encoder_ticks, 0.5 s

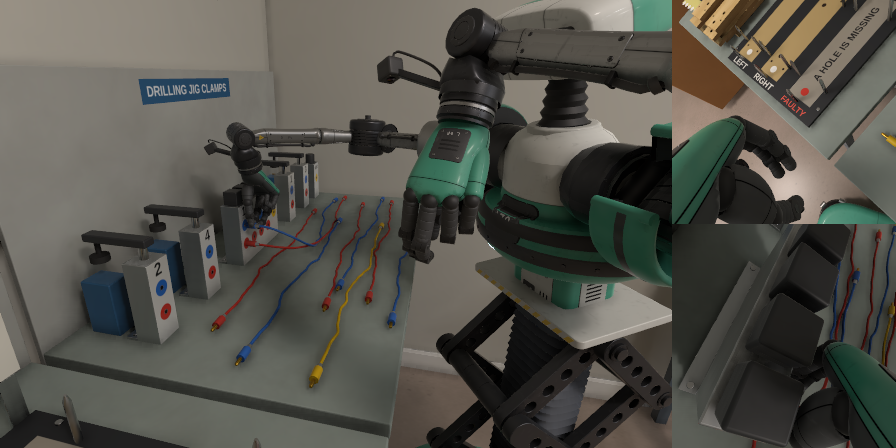R joints 95 61 -83 76 -99 109 -37, 522 -428 965, 20 31 -93, -61 -71 -37, 8, tips 13 37 124, 24 60 126, 6 60 126, -10 43 56, -22 42 51. L joints 135 53 -92 130 -74 105 -59, 340 138 1127, -14 -23 -96, -69 -67 27, 24, tips 15 -27 124, 24 -67 125, 7 -67 125, -10 -41 66, -21 -39 60. Torso joints 245. Base. Camera 554 529 1310, -24 -91 -35, -97 25 0
3128,2740,1099,2913,920,3283,1626,8,13,37,124,24,60,126,6,60,126,-10,43,56,-22,42,51,3586,2654,1003,3532,1202,3245,1373,24,15,-27,124,24,-67,125,7,-67,125,-10,-41,66,-21,-39,60,245,0,0,2048

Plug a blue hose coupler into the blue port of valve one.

3130,2721,1098,2880,889,3246,1579,0,20,73,104,20,39,117,5,39,115,-10,43,55,-22,42,51,3582,2649,999,3524,1197,3243,1369,25,15,-27,124,24,-66,126,7,-66,125,-10,-41,67,-22,-39,60,245,-1,0,2048
